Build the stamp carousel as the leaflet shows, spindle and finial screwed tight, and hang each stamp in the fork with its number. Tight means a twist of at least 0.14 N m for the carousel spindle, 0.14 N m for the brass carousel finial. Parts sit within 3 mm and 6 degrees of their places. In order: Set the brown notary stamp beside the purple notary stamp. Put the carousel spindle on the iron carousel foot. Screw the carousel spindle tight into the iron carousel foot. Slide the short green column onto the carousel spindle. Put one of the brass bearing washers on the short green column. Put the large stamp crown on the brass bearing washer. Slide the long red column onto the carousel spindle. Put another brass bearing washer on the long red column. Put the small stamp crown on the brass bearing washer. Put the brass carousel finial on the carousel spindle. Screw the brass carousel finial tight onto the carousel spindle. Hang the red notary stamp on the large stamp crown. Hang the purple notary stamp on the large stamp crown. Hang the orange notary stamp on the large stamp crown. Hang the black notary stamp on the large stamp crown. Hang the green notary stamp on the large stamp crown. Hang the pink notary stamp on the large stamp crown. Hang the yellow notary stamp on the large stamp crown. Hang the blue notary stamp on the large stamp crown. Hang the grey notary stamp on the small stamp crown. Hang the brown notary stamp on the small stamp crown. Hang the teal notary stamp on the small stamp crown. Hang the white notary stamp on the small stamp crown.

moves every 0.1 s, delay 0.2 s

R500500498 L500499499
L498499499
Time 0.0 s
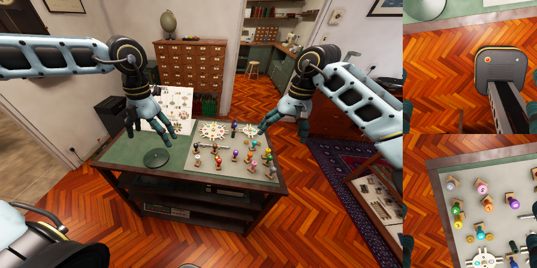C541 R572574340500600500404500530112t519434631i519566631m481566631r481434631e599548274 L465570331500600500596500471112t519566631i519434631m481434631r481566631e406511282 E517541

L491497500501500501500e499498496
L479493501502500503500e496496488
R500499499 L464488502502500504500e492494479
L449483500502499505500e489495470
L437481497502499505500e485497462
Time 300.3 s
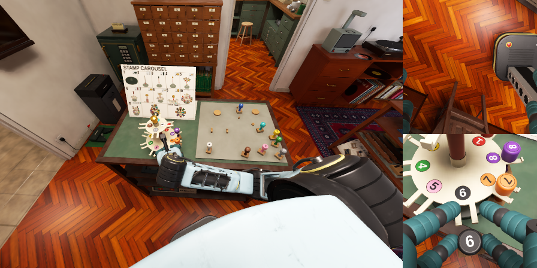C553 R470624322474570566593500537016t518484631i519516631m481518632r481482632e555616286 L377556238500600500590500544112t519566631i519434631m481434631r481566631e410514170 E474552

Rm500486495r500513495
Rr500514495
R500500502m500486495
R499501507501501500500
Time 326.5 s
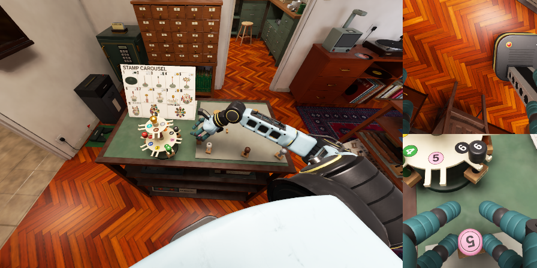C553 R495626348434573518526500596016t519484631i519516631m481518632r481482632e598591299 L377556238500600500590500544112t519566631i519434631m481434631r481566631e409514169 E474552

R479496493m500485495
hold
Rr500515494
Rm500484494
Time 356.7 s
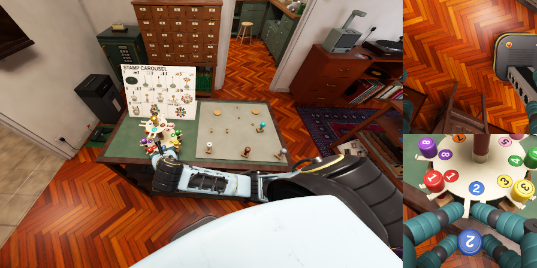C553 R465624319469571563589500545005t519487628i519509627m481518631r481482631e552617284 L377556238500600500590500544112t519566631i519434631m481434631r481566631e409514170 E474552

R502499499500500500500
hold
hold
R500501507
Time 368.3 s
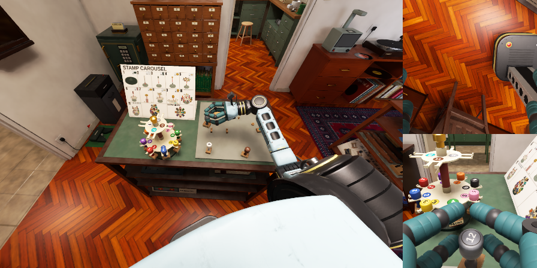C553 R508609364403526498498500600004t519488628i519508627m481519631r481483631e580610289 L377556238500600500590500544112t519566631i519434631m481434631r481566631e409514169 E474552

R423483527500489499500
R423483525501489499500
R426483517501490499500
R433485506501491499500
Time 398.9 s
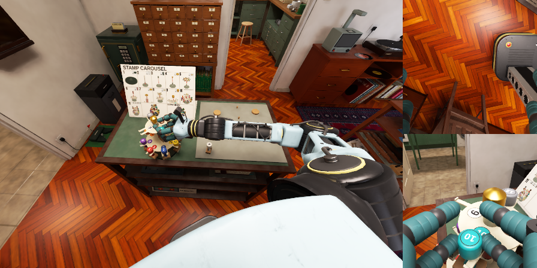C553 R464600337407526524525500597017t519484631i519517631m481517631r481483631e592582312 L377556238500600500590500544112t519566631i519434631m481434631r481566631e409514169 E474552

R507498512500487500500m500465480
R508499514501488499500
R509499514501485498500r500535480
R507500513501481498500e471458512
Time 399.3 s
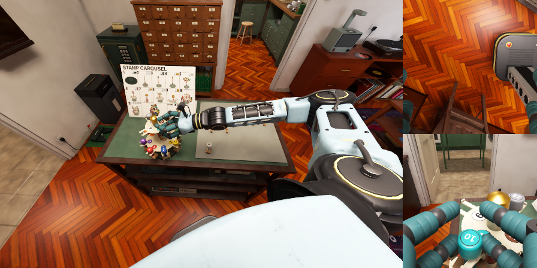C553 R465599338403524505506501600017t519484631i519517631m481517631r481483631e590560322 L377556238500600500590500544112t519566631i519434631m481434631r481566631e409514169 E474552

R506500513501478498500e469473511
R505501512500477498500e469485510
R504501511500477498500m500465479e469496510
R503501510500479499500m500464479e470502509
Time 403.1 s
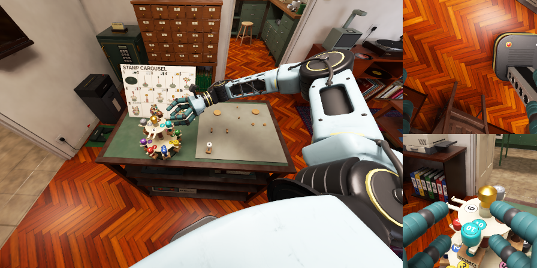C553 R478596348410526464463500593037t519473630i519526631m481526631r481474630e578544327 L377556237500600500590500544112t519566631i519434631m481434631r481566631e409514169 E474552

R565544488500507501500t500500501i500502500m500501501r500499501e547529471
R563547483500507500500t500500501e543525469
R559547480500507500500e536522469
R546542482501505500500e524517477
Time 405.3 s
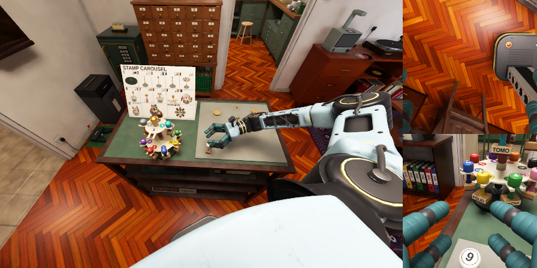C553 R514627341406526477477499597036t519474631i519526631m481526631r481473631e603559312 L377556238500600500590500544112t519566631i519434631m481434631r481566631e409514169 E474552

R500517499
hold
R500504499
hold
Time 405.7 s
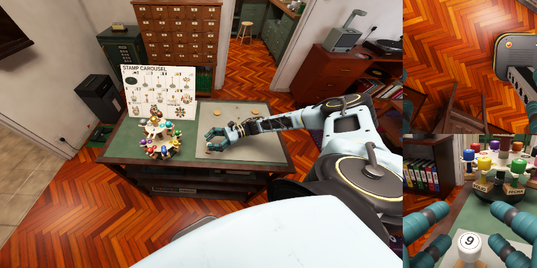C553 R514633341406525477476500597036t519474631i519526631m481526631r481473631e599563314 L377556238500600500590500544112t519566631i519434631m481434631r481566631e409514169 E474552

Rt500505500i500495501m500495500r500506500
Ri500490501r500510500
Rt500505500i500490500m500495500r500505500
Rt500505500i500494500m500495500r500505500
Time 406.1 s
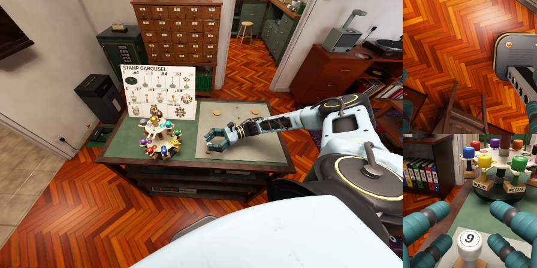C553 R514634341406525477476499597033t519476631i519525631m481525631r481476631e599563315 L377556238500600500590500544112t519566631i519434631m481434631r481566631e409514169 E474552

Rt500505500i500497500m500495500r500504500
Rt500502499i500497499m500498499r500503499
Rt500503499i500493498m500493498r500508498
Rt500505498i500488496m500488496r500512496
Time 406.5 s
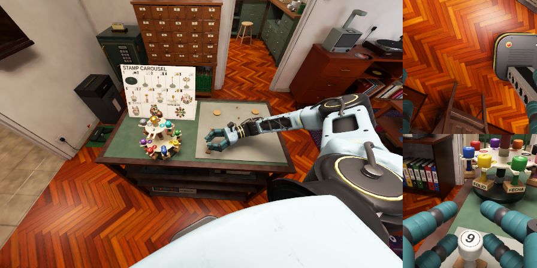C553 R514634341406525477476499597019t519482631i519517631m481520631r481481632e599563314 L377556238500600500590500544112t519566631i519434631m481434631r481566631e409514169 E474552

Rr500512496
Rt500504498i500493497m500489496
hold
hold
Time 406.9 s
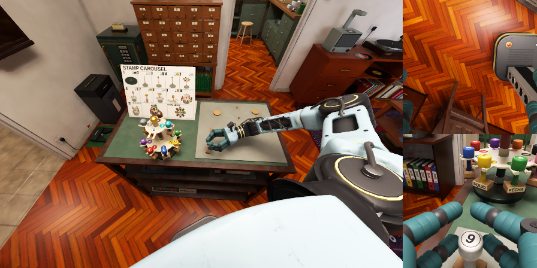C553 R514634341406525477476499597004t519486629i519507628m481519631r481482631e599563314 L377556238500600500590500544112t519566631i519434631m481434631r481566631e409514169 E474552

hold
R500500499e505508494
Re508514489
Re510516486
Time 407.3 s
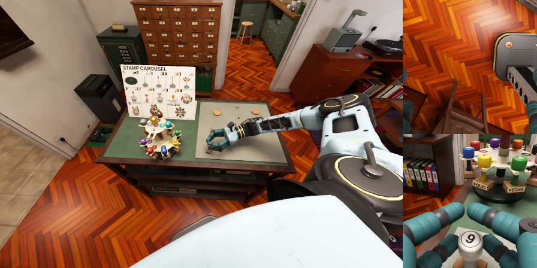C553 R514634341406525477476499597001t519488628i519505627m481519631r481482631e599563314 L377556238500600500590500544112t519566631i519434631m481434631r481566631e409514169 E474552

Re509516486
Re508517486
Re507517486
Re505515488
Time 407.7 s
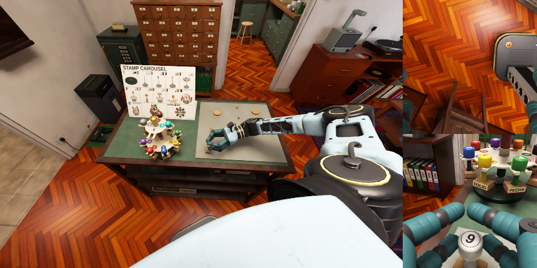C553 R514634341406526477476500597001t519488628i519505627m481519631r481482631e602568311 L377556238500600500590500544112t519566631i519434631m481434631r481566631e409514169 E474552

Re504516488
Re504517486
Re503519485
Re502521484
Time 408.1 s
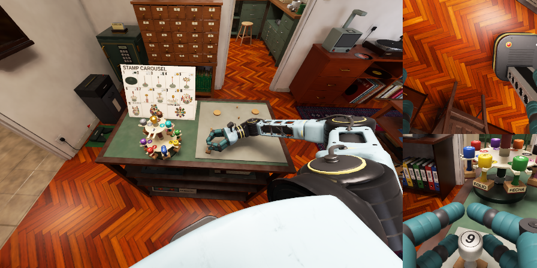C553 R514634341406526477476500597001t519488628i519505627m481519631r481482631e604573306 L377556238500600500590500544112t519566631i519434631m481434631r481566631e409514169 E474552

Re501523482
Re499526481
Re497528479
Re494531477
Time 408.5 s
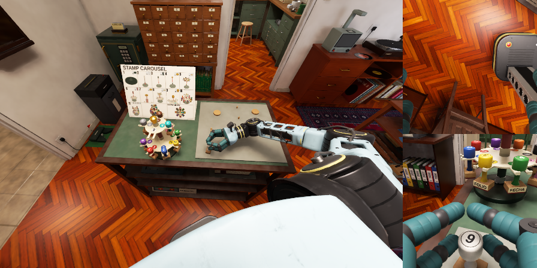C553 R514634341406526477476500597001t519488628i519505627m481519631r481482631e604580301 L377556238500600500590500544112t519566631i519434631m481434631r481566631e409514169 E474552

Re490534475
Re488531477
hold
hold
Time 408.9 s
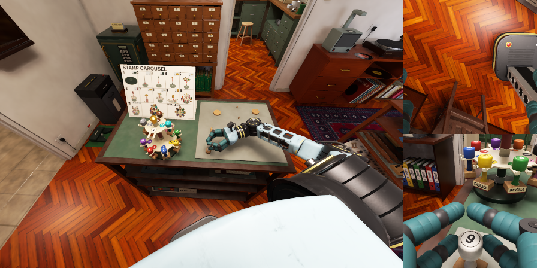C553 R514634341406525477476499597001t519488628i519505627m481519631r481482631e603590294 L377556238500600500590500544112t519566631i519434631m481434631r481566631e409514170 E474552

hold
hold
R501490500
R500480497500501500500
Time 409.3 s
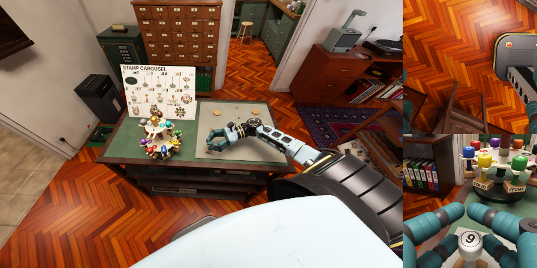C553 R514634341406526477476499597001t519488628i519505627m481519631r481482631e601595290 L377556238500600500590500544112t519566631i519434631m481434631r481566631e409514170 E474552

R495474482500507500500e528471492
R487474464500514500500e540454486
R474475453500523501500e539448485
R462475453499528501500e528457488
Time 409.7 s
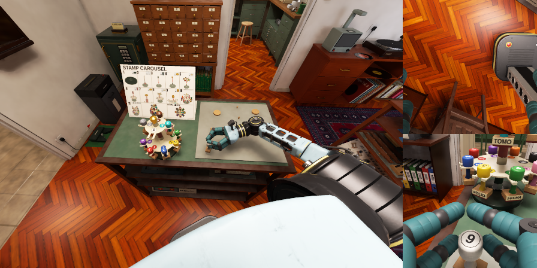C553 R513628338405526482481499598001t519488628i519505627m481519631r481482631e604591289 L377556238500600500590500544112t519566631i519434631m481434631r481566631e409514169 E474552

R453476463499532501500e513478495
R449476475499534500500
R448476485499535500500e483535498
R447475488499535500500e465565488
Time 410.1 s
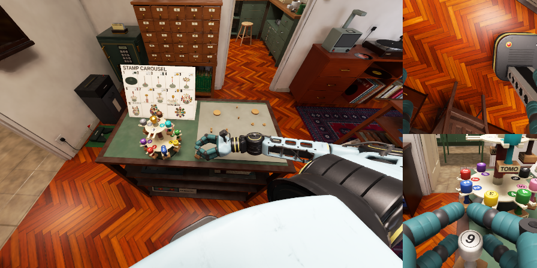C553 R499620326404525513514499599001t519488628i519505627m481519631r481482631e615577286 L377556238500600500590500544112t519566631i519434631m481434631r481566631e408514170 E474552

R445475487499534500500e442586476
R443474486499533499500
R442473486499533499500
R441473487499533500500
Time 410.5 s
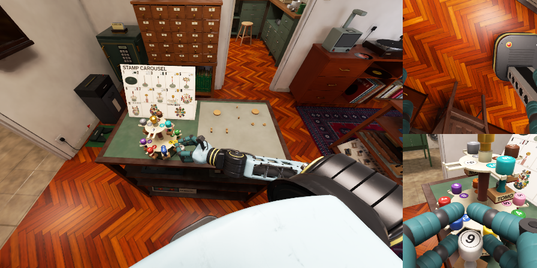C553 R481612323418525551553500585001t519488628i519505627m481519631r481482631e605594282 L377556238500600500590500544112t519566631i519434631m481434631r481566631e409514170 E474552

R442473488499533500500e375540452
R444472490500532500500e381517462
R457475500500525501500
R472481509501517501500
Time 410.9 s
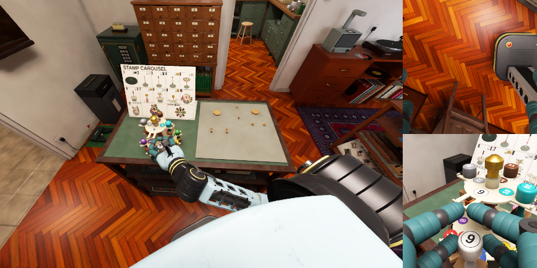C553 R463604320444526578581500558001t519488628i519505627m481519631r481482631e568619267 L377556238500600500590500544112t519566631i519434631m481434631r481566631e409514170 E474552

R487490511500509501500
hold
R500498502
hold
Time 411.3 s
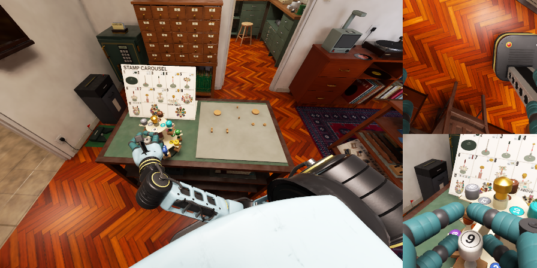C553 R454599323460526588591501541001t519488628i519505627m481519631r481482631e544619262 L377556238500600500590500544112t519566631i519434631m481434631r481566631e410514170 E474552

hold
hold
hold
hold
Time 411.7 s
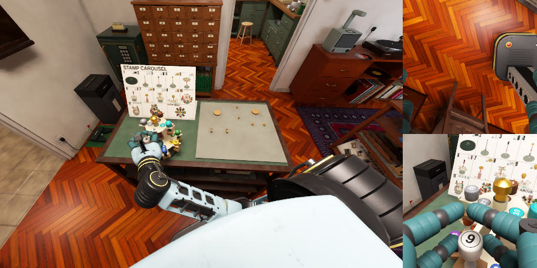C553 R453598323460526588591501541001t519488628i519505627m481519631r481482631e542619262 L377556238500600500590500544112t519566631i519434631m481434631r481566631e409514170 E474552

R503500506501500499500
R504500512
R504500517
R504500519
R503500519
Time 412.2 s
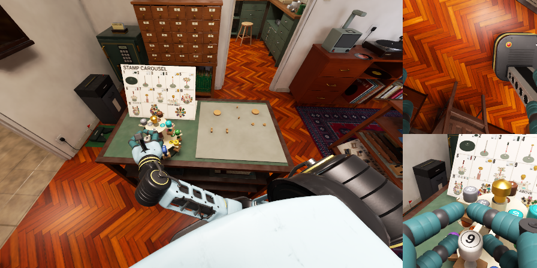C553 R453599325461526588591500541001t519488628i519505627m481519631r481482631e542619263 L377556238500600500590500544112t519566631i519434631m481434631r481566631e409514170 E474552

R503501518
R503503513
R503506508i500501501r500511496
R502505503t500496501i500506502m500494498r500506497
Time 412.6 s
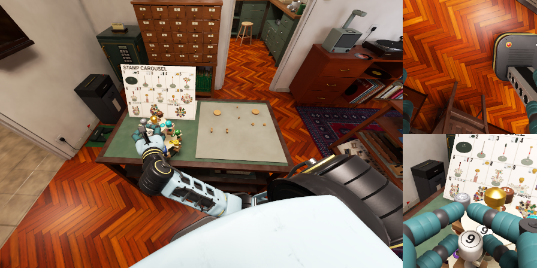C553 R454599331461526588591500541001t519488628i519505627m481519631r481482631e542619265 L377556238500600500590500544112t519566631i519434631m481434631r481566631e409514170 E474552

Rt500489503i500516504m500503500r500496500
Rt500484502i500522503m500509500r500489500
Ri500519502m500510500r500489500
Rt500492500m500509500r500491500
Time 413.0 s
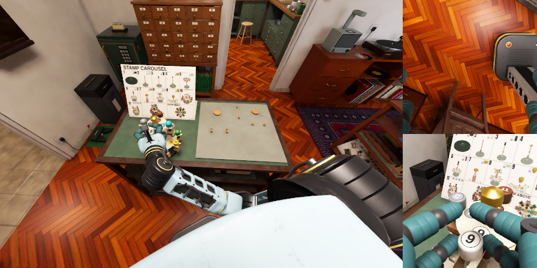C553 R454601334461526588591499541009t519484629i519510629m481519631r481482631e543619266 L377556238500600500590500544112t519566631i519434631m481434631r481566631e409514170 E474552

Rm500504500r500496500
hold
hold
hold
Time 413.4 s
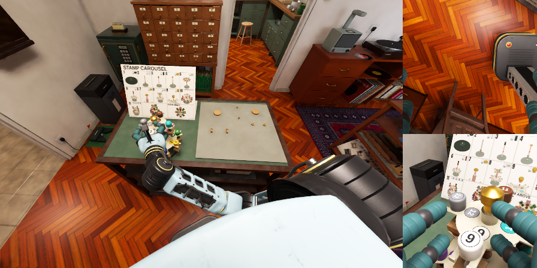C553 R454601334461526588591499541041t519471630i519528631m481529631r481471631e543619266 L377556238500600500590500544112t519566631i519434631m481434631r481566631e409514170 E474552

hold
hold
R502499500
hold
hold
R502500500
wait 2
R503490496
R508481492t500496500i500504500m500504500r500496500e498500500
R523477489500502500500e507501496
R541480488500504500500e520503492
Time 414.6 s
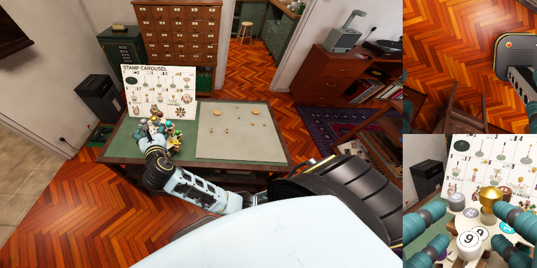C553 R455600334461526588591499541042t519471631i519529631m481529631r481471631e543619266 L377556238500600500590500544112t519566631i519434631m481434631r481566631e409514170 E474552

R559494489500507500500e539504485
R571510490500510500500e556503480
R573527491500511500500e568497478
R569539491500510500500e573490478
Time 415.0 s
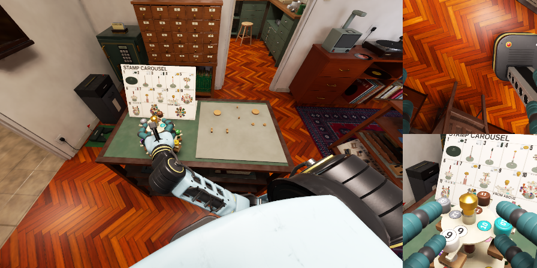C553 R466594330464526589593500538049t519467630i519532631m481532631r481468631e549620263 L377556238500600500590500544112t519566631i519434631m481434631r481566631e409514170 E474552

R559545491501509500500e567485482
R549545492501507500500
R539541494500506500500
R531535496500505500500
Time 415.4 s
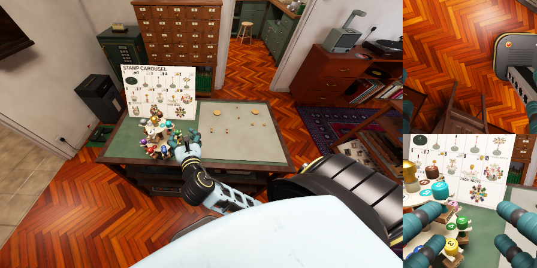C553 R489605327473526593596500528049t519467630i519532631m481533631r481467631e573618257 L377556238500600500590500544112t519566631i519434631m481434631r481566631e409514170 E474552

R520524497
hold
hold
hold
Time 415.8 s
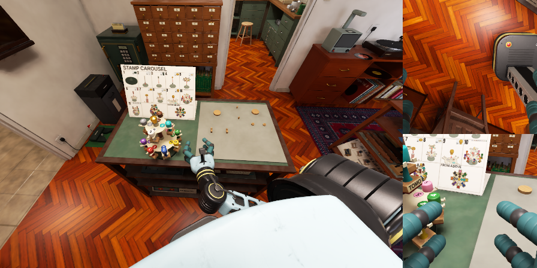C553 R500617326478525594598500522049t519467630i519532631m481533631r481467631e585613254 L377556238500600500590500544112t519566631i519434631m481434631r481566631e409514170 E474552

hold
hold
hold
hold
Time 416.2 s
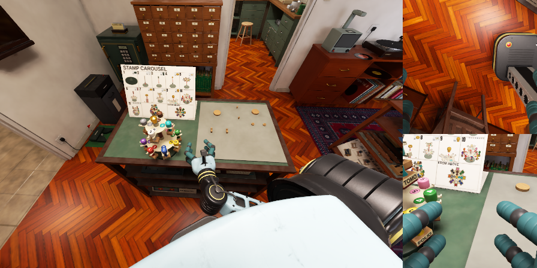C553 R501618325479525595598500521049t519467630i519532631m481533631r481467631e586612253 L377556238500600500590500544112t519566631i519434631m481434631r481566631e409514170 E474552

hold
hold
hold
hold
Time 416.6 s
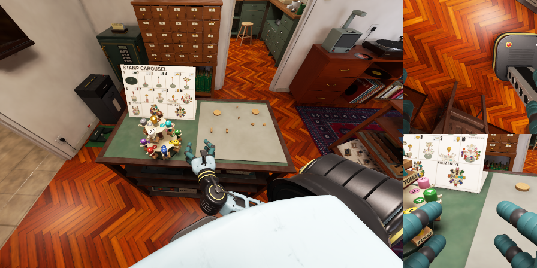C553 R501618325479525595598500521049t519467630i519532631m481533631r481467631e586612253 L377556238500600500590500544112t519566631i519434631m481434631r481566631e409514170 E474552

done
